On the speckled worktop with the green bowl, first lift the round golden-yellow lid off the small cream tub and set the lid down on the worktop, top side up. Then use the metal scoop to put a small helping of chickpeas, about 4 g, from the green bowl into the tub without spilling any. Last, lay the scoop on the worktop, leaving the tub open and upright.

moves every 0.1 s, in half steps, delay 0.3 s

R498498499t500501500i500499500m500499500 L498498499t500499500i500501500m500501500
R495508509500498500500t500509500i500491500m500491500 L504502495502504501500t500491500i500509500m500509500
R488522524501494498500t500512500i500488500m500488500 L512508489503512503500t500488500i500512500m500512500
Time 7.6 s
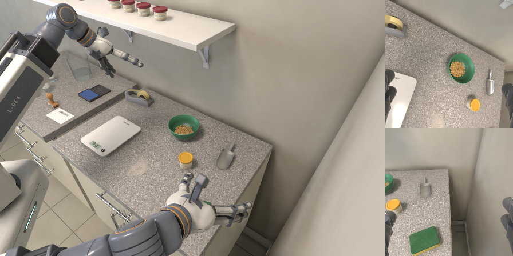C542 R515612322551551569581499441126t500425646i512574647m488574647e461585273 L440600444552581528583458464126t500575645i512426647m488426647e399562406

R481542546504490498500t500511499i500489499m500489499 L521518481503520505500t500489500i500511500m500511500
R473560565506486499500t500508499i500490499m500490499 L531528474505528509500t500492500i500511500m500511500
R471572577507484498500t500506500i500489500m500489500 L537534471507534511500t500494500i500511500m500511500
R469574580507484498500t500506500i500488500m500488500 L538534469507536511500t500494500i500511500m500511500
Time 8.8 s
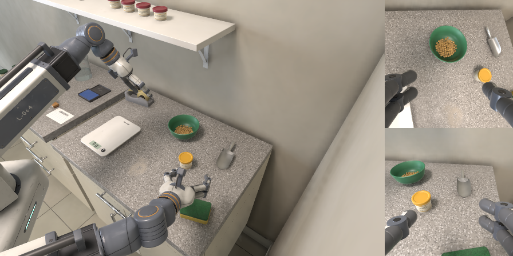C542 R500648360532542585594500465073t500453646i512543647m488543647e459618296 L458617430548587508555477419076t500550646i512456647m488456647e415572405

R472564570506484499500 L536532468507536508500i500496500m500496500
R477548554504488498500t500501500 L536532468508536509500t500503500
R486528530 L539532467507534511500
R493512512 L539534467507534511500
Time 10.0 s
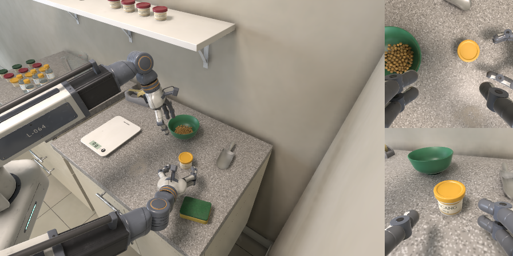C542 R492667381520538590598500478072t500454646i512544647m488544647e461636311 L483641410526596492483497401076t500547646i512454647m488454647e446585399

L538534466508534509500
L539532467507534508500
L534528471505530509500
L526522477505524507500
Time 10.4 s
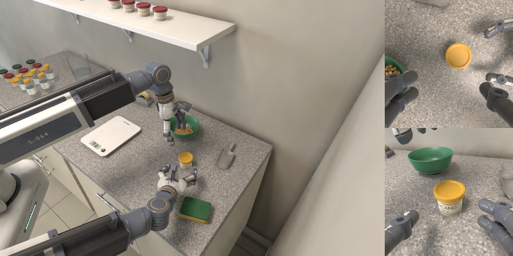C542 R492667381520538590598500478072t500454646i512544647m488544647e461636311 L491648403517598492460500408076t500547646i512454647m488454647e458590395

L514512486503514503500
L503504493502506501500
hold
L498496499
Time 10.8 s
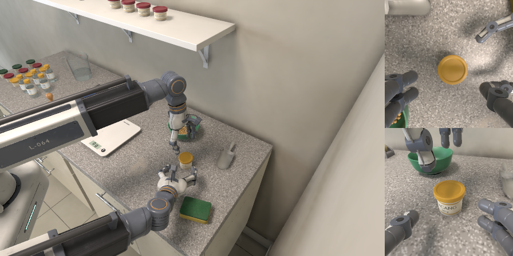C542 R492667381520538590598500478072t500454646i512544647m488544647e461636311 L496653400512599492447500415076t500547646i512454647m488454647e467594391

hold
hold
R498496499
R497494497 L497494497
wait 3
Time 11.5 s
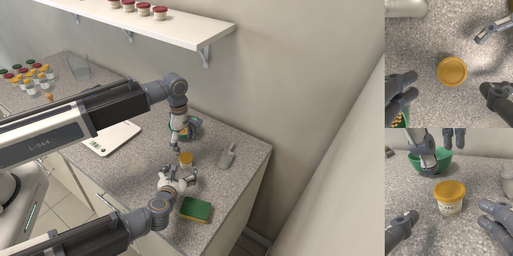C542 R492667381520538590598500478072t500454646i512544647m488544647e461636311 L496653400512599493446500416076t500547646i512454647m488454647e467594391

R501504508500498500500 L498508496t500499500
R505512517t500507500i500495500m500495500 L499520494t500495500i500504500m500504500
R507520529t500503500i500497500m500497500 L500534490t500498500i500502500m500502500
R508524535t500508500i500494500m500494500 L499540489t500495500i500504500m500504500
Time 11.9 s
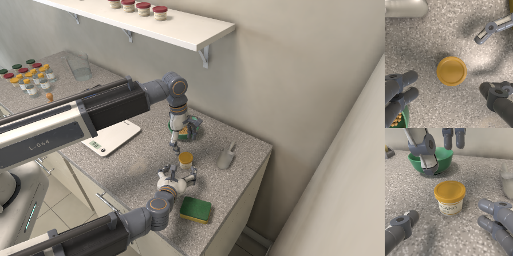C542 R492667381520538590598500478072t500454646i512544647m488544647e461636312 L496652399512599493446500416076t500547646i512454647m488454647e467594391

R508524538t500502500i500497500m500497500 L499542489t500501500i500499500m500499500
R508518535503500500500t500509499i500493500m500493500 L499538492t500499500i500501500m500501500
R506514533t500499500i500499500m500499500 L499532494i500501500m500501500
R505512529500500500500t500498500 L498526496
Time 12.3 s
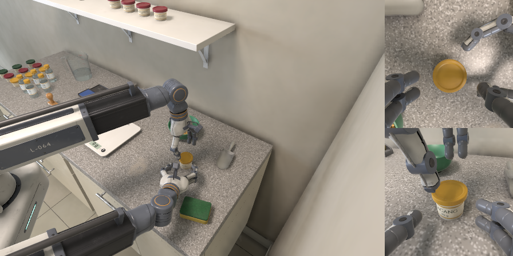C542 R494671387519538591598500479062t500461646i512539647m488539647e464640318 L496660398512599493446500416069t500543646i512457647m488457647e467601389

R504508524i500502500m500502500 L498520499
R503504518t500499500 L498512499
L498504499
hold
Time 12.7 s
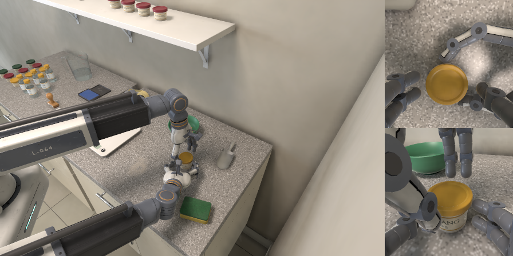C542 R495675394519537591598500479058t500461645i512537647m488537647e466644324 L496667397512599493446500416069t500543646i512458647m488458647e467606389

R498496499
hold
Rt500504500i500496500m500496500 Lt500496500i500504500m500504500
Rt500505500i500495500m500495500 Lt500495500i500505500m500505500
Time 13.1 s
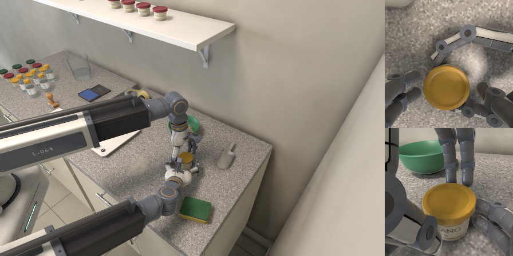C542 R496676396519537591598500479060t500461645i512538647m488538647e466644325 L496669397512599493446500416068t500543646i512458647m488458647e467607389

Rt500505500i500495500m500495500 Lt500495500i500505500m500505500
Rt500505500i500495500m500495500 Lt500495500i500505500m500505500
Rt500505500i500495500m500495500 Lt500495500i500505500m500505500
Rt500505500i500495500m500495500 Lt500495500i500505500m500505500
Rt500505500i500495500m500495500 Lt500500499i500505500m500501500
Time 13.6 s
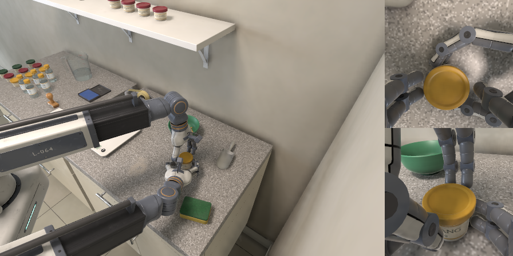C542 R496676396519537591598500479049t500466646i512532647m488532647e466644325 L496669397512599493446500416058t500537646i512463647m488463647e467607389

Rt500507499i500495499m500495499 Lt500494499i500504499m500505499
Rt500520494i500485496m500485496 Lt500480495i500514497m500515497
Rt500531487i500476492m500476492 Lt500468490i500523494m500524494
Rt500534485i500474491m500474491 Lt500465486i500526492m500527492
Rt500534485i500473491m500473491 L498496499t500465486i500527492m500528492
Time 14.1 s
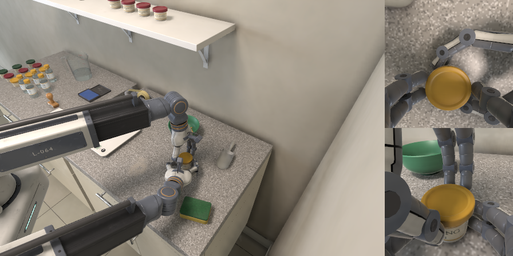C542 R496675396519537591598500479043t500469646i512529647m488529647e466644325 L496669397512599493446500416052t500535645i512467647m488465647e467607389

L498492499
L497490500t500466487m500529492
L497486500
L499480502
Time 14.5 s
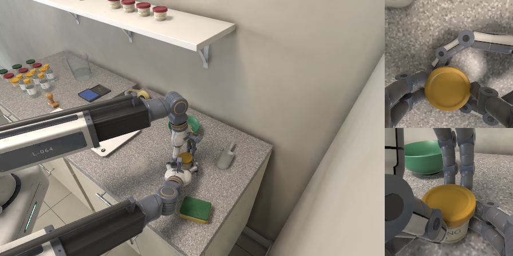C542 R496676396520537591598500479040t500471645i512529646m488529646e466644325 L496669397512599493447500415049t500533645i512467646m488466646e467607389

L499474502
L499468504
L499468504
L499470504
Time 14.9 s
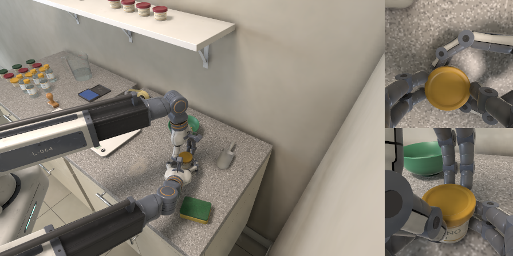C542 R496675396520537591598500479040t500472645i512529646m488529646e466644325 L496666397512599493447500415049t500533645i512467646m488466647e467604389

L500478503
L500488500
hold
hold
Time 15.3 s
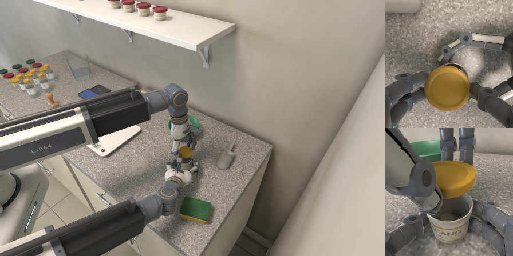C542 R496676396519537591598500479040t500472645i512529646m488529646e466644325 L496660398512599493446500416049t500533645i512467646m488466647e467600390

hold
Rt500518495i500486497m500486497 L493496499500494500500
Rt500499500i500499500m500499500 L486496501500484500500
Rt500498500i500501500m500501500 L478498505500476500500
Rt500498500i500502500m500502500 L472498509500470500500
